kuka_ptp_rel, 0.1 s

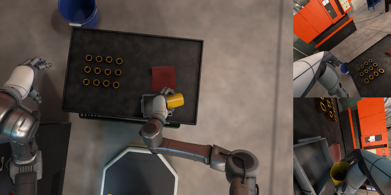R joints 44 25 -92 92 -6 -90 66, 584 -96 825, 25 -59 -77, 94 33 5, 54, tips 12 12 134, 26 81 135, 6 84 135, -11 80 131. L joints 27 28 4 128 28 -115 21, 575 353 1133, 0 0 -100, -100 0 0, 104, tips 9 10 133, 25 -112 135, 6 -113 135, -11 -113 131. Torso joints 849. Camera 500 8 1869, 8 0 -100, 10 -99 1

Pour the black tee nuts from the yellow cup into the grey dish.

R: PTP_REL {A1 0.15, A2 -0.91, A3 -0.77, A4 -1.10, A5 -0.49, A6 -1.07, A7 -0.65}
R: GRIP(39.0)
